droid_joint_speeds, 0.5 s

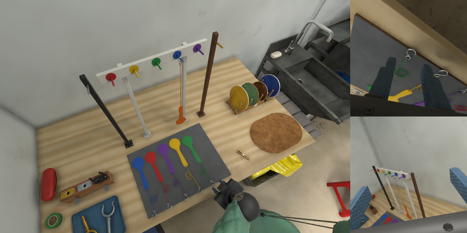R joints 29 76 64 139 92 -98 -141, 291 -501 762, 100 5 -7, 5 -100 -3, 110. L joints 83 26 -109 130 -139 69 -81, 549 -88 58, 39 -30 -87, 32 93 -17, 36. Torso joints 687. Camera 640 105 902, 25 -44 -86, -89 -45 -3

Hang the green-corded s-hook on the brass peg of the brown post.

[0.00, 0.00, 0.00, 0.00, 0.00, 0.00, 0.00, 0.00, 0.03, -0.10, -0.07, -0.11, -0.06, 0.01, -0.15, 0.40, 0.000]
